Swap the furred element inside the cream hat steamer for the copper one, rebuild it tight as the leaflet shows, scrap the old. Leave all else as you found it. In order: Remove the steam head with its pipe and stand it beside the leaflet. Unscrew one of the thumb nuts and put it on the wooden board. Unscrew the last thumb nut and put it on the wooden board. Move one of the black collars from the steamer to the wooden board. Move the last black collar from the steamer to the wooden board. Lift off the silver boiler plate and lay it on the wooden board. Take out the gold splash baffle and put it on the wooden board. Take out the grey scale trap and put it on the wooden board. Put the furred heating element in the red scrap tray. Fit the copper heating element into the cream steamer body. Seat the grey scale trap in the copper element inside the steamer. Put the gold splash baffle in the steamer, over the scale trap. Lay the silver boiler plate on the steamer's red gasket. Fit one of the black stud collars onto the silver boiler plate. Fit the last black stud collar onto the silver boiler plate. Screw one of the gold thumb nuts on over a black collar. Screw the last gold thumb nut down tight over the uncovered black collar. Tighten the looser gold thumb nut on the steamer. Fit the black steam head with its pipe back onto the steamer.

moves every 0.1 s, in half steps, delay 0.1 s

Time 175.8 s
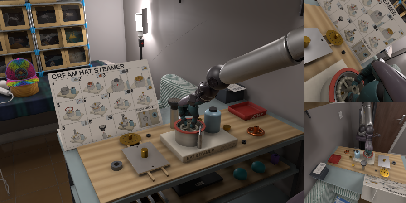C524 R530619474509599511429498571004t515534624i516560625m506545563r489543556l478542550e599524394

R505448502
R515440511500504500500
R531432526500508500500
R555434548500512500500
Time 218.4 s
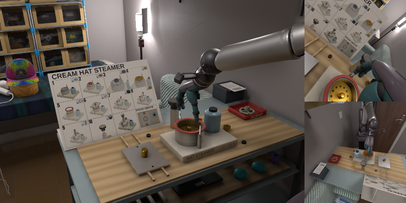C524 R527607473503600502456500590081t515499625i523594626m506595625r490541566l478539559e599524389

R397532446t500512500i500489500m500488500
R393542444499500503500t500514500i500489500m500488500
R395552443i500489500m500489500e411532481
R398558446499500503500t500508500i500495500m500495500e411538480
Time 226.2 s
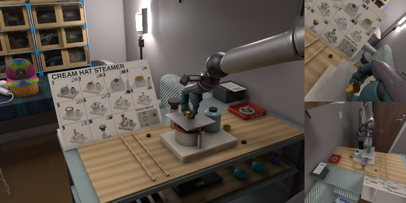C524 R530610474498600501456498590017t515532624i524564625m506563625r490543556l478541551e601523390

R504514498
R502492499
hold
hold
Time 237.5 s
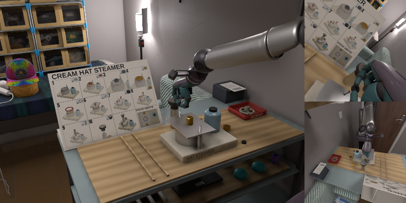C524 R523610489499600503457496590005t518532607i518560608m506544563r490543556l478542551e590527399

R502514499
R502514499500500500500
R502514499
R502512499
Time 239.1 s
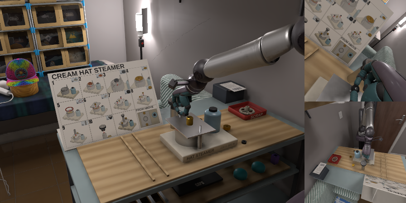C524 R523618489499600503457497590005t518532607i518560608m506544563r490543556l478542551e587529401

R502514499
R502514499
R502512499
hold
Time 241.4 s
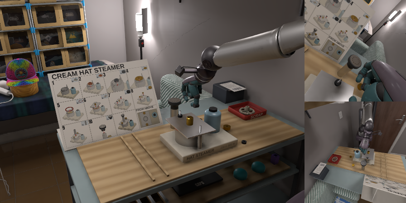C524 R534606487499600503468497595019t517522606i517569608m506544574r490541566l478539559e595525395

R638496476500522500500t500502500
R637520474500522500500t500501500
R633540476500520500500
R624560475499520498500
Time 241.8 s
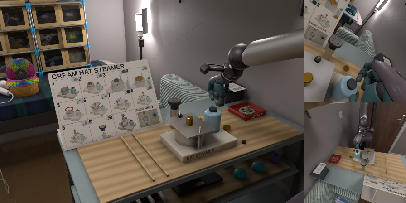C524 R557606483499600503482496598016t517525606i517569608m506544574r490540566l479539559e612522388

R614576477499520498500
R598594480499520498500
R582606484500520500500
R562612487500518500500
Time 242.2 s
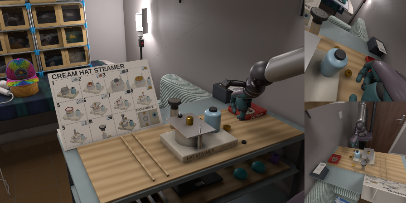C524 R576619479499600503493497600016t517525606i517569608m506544574r490540566l479539559e620522385

R544610490500514500500
R525594493500510500500e399510528
R514572496500508500500e401514523
R506542498e429512511
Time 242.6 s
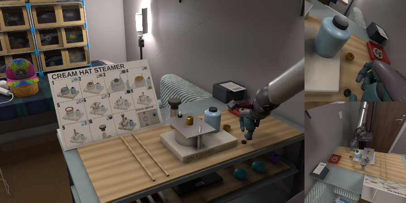C524 R583637477500600503502497600016t517525606i517569608m506544574r490540566l479539559e608522390

Re463506505
hold
hold
hold
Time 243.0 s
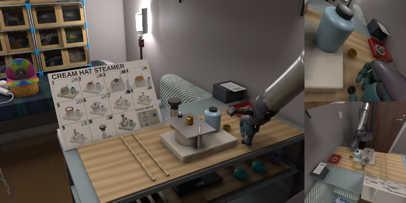C524 R583641477500600503503497600016t517525606i517569608m506544574r490540566l479539559e599524391

R500510500
R500518500
R502522499
R502518499
hold
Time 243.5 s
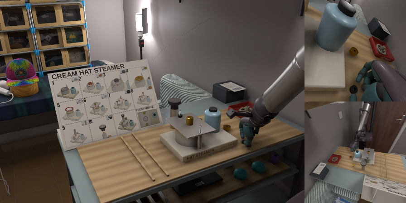C524 R583643477500600503503497600016t517525606i517569608m506544574r490540566l479539559e594525392

hold
R502502499
hold
R502500499
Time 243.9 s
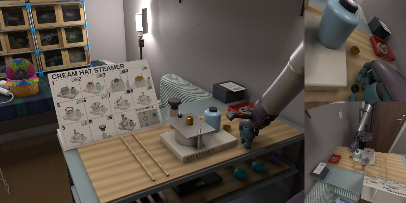C524 R583645477500600503503497600016t517525606i517569608m506544574r490540566l479539559e591526392

hold
Rt500504500i500495500
hold
Ri500495500
Rt501503500i501495500
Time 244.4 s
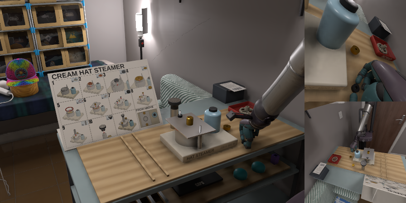C524 R583645477500600503503497600011t517528606i517565608m506544574r490540566l479539559e591526392

Ri501495500
Rt500498500i501495500
Rt499496500i500495500
Ri500495500
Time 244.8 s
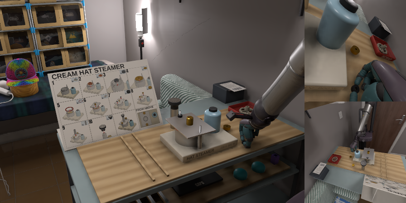C524 R583645477500600503503497600008t518529606i518560608m506544574r490540566l479539559e590526392

Ri501495500
Ri501495500
Ri500497500
Rt501503499i500499498m500500499r500500499
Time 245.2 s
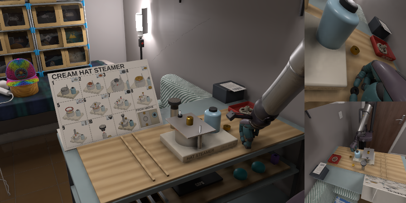C524 R583645477500600503503497600009t517526606i519555608m506544574r490540566l479539559e590526392

Rt501506498i501497497m500500497r500500497l500500497
hold
R503498501t500504499i501495498m500500497r500500497
R503494501m500500497r500500497l501501498
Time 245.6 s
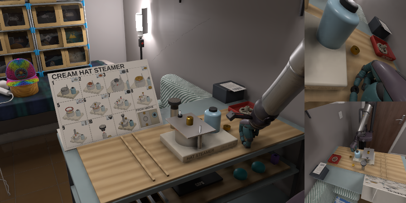C524 R583645477500600503503497600006t518529606i519557608m506544572r490540564l479539557e590526392

R503490501m500500497l501501498
R502484499m500500497r500500497l501501498
R500474500m500500497r500500497l500500498
R499462498500496500500
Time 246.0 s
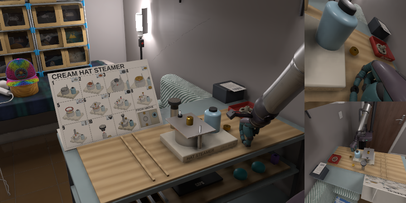C524 R583643477500600503503497600006t518530607i519557609m506544568r490540561l479541554e594525392

R494442496500492500500m500500497r500501497l500500498
R485418491500488500500
R470402487500484500500
R454394478500482500500m500501498r500501499l500501499
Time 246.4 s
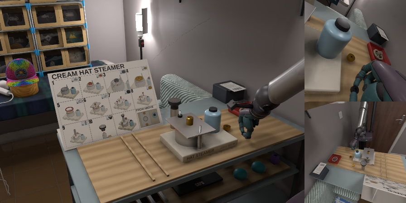C524 R581633477500600504499496600006t518530607i519557609m506544565r490541558l479541552e609522389

R435398471500480500500
R420406467500478500500
R410420462499478498500r500501499l500501499
R402432459499478498500
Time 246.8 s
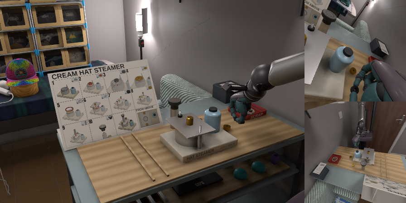C524 R570615472499600504487496599006t518530607i519557609m506545563r490541557l478542552e626522384

R394446456498478501500
R391458453498476501500
R394474456498476501500
R402490459500474500500
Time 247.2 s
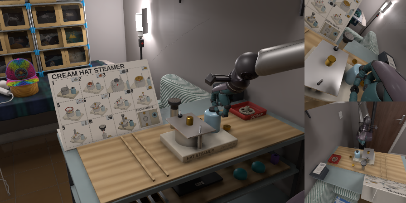C524 R551606465500600503473497596006t518530607i519557609m506545563r490542556l478542551e626522385

R423508468501474502500
R447522477501476502500
R471524488499482503500
hold
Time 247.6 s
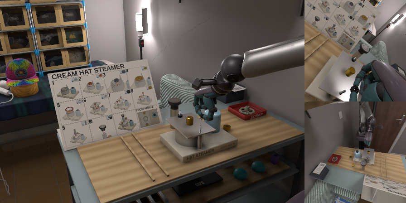C524 R538608460499600503460496591006t518530607i519557609m506545563r490542556l478542551e619522386

R499506498
hold
hold
hold
R503500501
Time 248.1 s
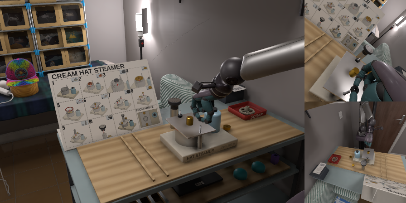C524 R537609459498600503457497590006t518530607i519557609m506545563r490542556l478542551e618521386

R501504502
R501508502
R501512502502500499500
R503512501
R503514501
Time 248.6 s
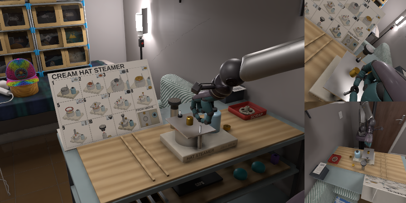C524 R537611460498600503457497590006t518530607i519557609m506545563r490542556l478542551e617522387

R503514501
R503514501
R503512501
R503510501
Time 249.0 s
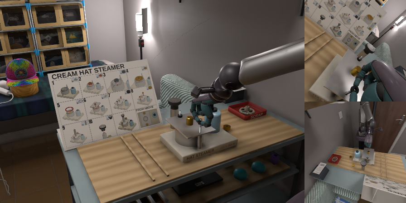C524 R537613460499600504457496590006t518530607i519557609m506545563r490542556l478542551e615522387

R503508501
R502506499
R502506499
R502506499
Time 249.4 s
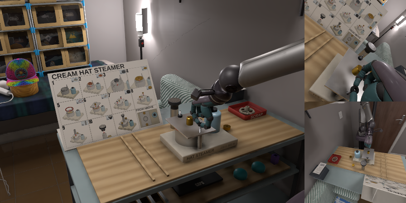C524 R537615460499600504457496590006t518530607i519557609m506545563r490542556l478542551e614522387

R502508499
R503510501
R503512501
R502514499
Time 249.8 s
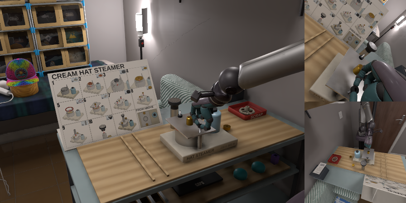C524 R537616460499600504457496590006t518530607i519557609m506545563r490542556l478542551e613522387

R502514499
R502512499
R502512499
R502512499
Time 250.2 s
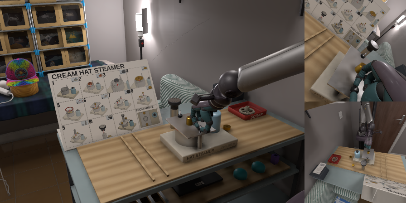C524 R537619460499600504457496590006t518530607i519557609m506545563r490542556l478542551e611522387

R502512499
R502508499
Rt499502498i501493496r499501500
hold
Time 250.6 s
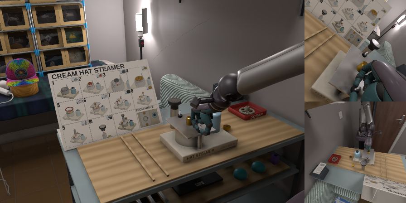C524 R537621460499600504457496590006t518530607i519557609m506545563r490542556l478542551e610522388

hold
hold
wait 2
R502502499
hold
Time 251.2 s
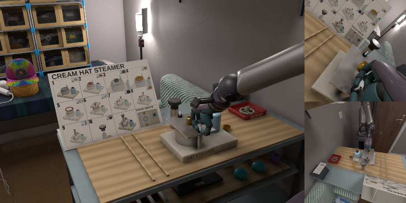C524 R537621460499600504457496590006t517530606i519557609m506545563r490543556l478542551e610522388

hold
R502498499
hold
hold
